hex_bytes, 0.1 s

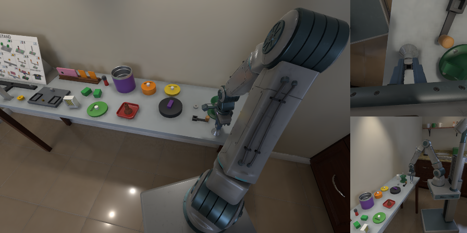R 221 651 468, 1 100 0, -11 0 99, 16. Base. Head -15 51. Camera 1514, 0 78 63, 100 0 0

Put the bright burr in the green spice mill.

7FE8007A7800800800FFF800800800800800
